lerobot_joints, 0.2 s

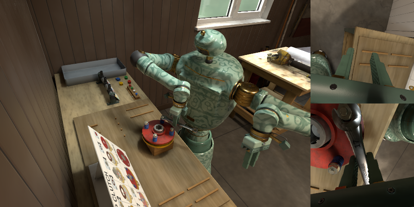R joints 121 8 -101 111 132 -91 24, 370 27 160, 3 0 -100, -98 -21 -3, 18. L joints 97 89 -66 132 127 -121 -27, 399 413 220, 31 15 -94, 91 -35 24, 32. Torso joints 265. Base. Camera 988 414 832, -60 -52 -61, -69 72 5
{"right_j1.pos": 121.5, "right_j2.pos": 8.0, "right_j3.pos": -100.7, "right_j4.pos": 111.3, "right_j5.pos": 131.9, "right_j6.pos": -90.6, "right_j7.pos": 24.3, "right_grip.pos": 16, "left_j1.pos": 96.7, "left_j2.pos": 89.1, "left_j3.pos": -65.5, "left_j4.pos": 131.6, "left_j5.pos": 126.5, "left_j6.pos": -121.3, "left_j7.pos": -27.2, "left_grip.pos": 29, "t1.pos": 265.3, "forward.pos": 0.0, "left.pos": 0.0, "turn_left.pos": 0.0}

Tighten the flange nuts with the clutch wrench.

{"right_j1.pos": 122.4, "right_j2.pos": 7.5, "right_j3.pos": -102.0, "right_j4.pos": 109.0, "right_j5.pos": 132.7, "right_j6.pos": -89.7, "right_j7.pos": 28.5, "right_grip.pos": 6, "left_j1.pos": 96.7, "left_j2.pos": 89.0, "left_j3.pos": -65.5, "left_j4.pos": 131.5, "left_j5.pos": 126.5, "left_j6.pos": -121.4, "left_j7.pos": -27.1, "left_grip.pos": 29, "t1.pos": 265.3, "forward.pos": 0.0, "left.pos": 0.2, "turn_left.pos": 0.0}
